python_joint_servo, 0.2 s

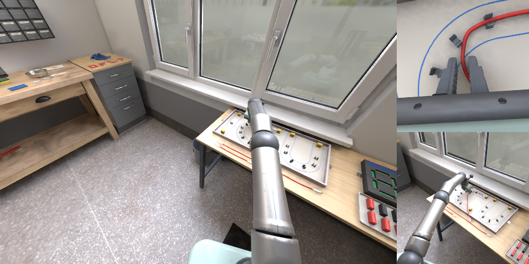R joints -4 71 -8 31 -6 57 34, 849 -21 31, 35 -20 -92, -48 -87 1, 15. Torso joints 350. Base. Camera 14 170 658, 72 17 -67, 23 -97 0
arm.servo_j([-0.067, 1.248, -0.133, 0.543, -0.109, 1.003, 0.594])
arm.gripper.move(0.015)
torso.move(0.350)
base.move(0.000, 0.000, 0.000)

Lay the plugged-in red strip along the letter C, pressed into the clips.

arm.servo_j([-0.060, 1.284, -0.132, 0.492, -0.107, 1.016, 0.592])
